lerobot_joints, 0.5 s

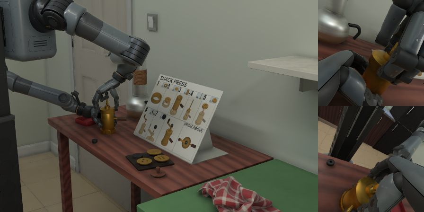R joints 39 52 -62 108 97 -78 -87, 386 -108 113, -1 0 -100, -78 63 1, 60, tips 17 4 124, 27 81 125, 6 80 124, -14 42 57. L joints 4 25 -60 93 45 -7 42, 390 -108 42, -18 -86 -47, -98 21 0, 50, tips 17 -13 123, 26 -79 125, 6 -80 124, -14 -42 56. Torso joints 778. Base. Camera -830 -1445 616, 74 62 -27, 65 -76 0
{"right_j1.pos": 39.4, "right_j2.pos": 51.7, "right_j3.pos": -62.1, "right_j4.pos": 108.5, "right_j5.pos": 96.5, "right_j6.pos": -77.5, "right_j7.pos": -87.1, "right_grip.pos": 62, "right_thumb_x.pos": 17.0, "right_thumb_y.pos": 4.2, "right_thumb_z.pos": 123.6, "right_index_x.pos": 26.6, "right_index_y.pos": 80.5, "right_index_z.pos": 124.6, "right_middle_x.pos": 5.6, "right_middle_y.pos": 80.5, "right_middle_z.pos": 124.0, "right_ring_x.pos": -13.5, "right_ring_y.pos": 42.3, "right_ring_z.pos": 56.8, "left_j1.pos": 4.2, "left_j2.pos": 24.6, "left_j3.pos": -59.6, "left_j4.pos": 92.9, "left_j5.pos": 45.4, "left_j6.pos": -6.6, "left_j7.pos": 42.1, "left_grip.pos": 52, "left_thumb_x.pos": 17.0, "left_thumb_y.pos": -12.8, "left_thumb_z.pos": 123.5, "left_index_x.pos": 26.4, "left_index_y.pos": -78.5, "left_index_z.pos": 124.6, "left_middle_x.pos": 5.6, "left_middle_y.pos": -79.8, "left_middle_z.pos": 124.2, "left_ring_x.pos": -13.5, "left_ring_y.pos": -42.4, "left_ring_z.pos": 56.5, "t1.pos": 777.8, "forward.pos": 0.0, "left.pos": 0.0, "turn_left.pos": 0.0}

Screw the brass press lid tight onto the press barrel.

{"right_j1.pos": 20.2, "right_j2.pos": 63.7, "right_j3.pos": -56.8, "right_j4.pos": 125.3, "right_j5.pos": 66.6, "right_j6.pos": -43.8, "right_j7.pos": -28.8, "right_grip.pos": 47, "right_thumb_x.pos": 18.1, "right_thumb_y.pos": 22.1, "right_thumb_z.pos": 122.9, "right_index_x.pos": 26.7, "right_index_y.pos": 72.1, "right_index_z.pos": 123.8, "right_middle_x.pos": 5.6, "right_middle_y.pos": 72.0, "right_middle_z.pos": 122.4, "right_ring_x.pos": -13.3, "right_ring_y.pos": 41.5, "right_ring_z.pos": 57.5, "left_j1.pos": 4.4, "left_j2.pos": 24.8, "left_j3.pos": -59.8, "left_j4.pos": 92.7, "left_j5.pos": 45.7, "left_j6.pos": -6.2, "left_j7.pos": 42.1, "left_grip.pos": 36, "left_thumb_x.pos": 21.0, "left_thumb_y.pos": -54.7, "left_thumb_z.pos": 110.6, "left_index_x.pos": 24.5, "left_index_y.pos": -55.2, "left_index_z.pos": 119.5, "left_middle_x.pos": 5.6, "left_middle_y.pos": -57.7, "left_middle_z.pos": 117.9, "left_ring_x.pos": -13.3, "left_ring_y.pos": -41.7, "left_ring_z.pos": 56.9, "t1.pos": 778.2, "forward.pos": 0.0, "left.pos": 0.0, "turn_left.pos": 0.0}
